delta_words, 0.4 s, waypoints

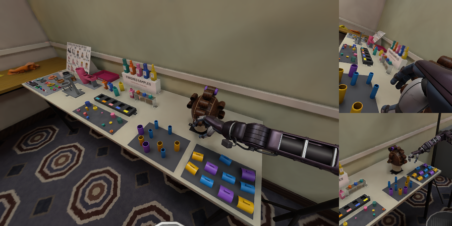R 120 395 330, -49 85 19, -33 -39 86, 38, tips 12 14 105, 20 64 105, 5 64 105, -9 34 55, -18 33 50. Base. Head 0 42. Camera 1338, 0 67 74, 100 0 0

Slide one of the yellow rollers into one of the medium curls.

R left 68 down 62 away 14 tipnear 9 ccw 4 tipright 25 close 1t500500500i500500500m500500500r500500500l500500500 B500500500
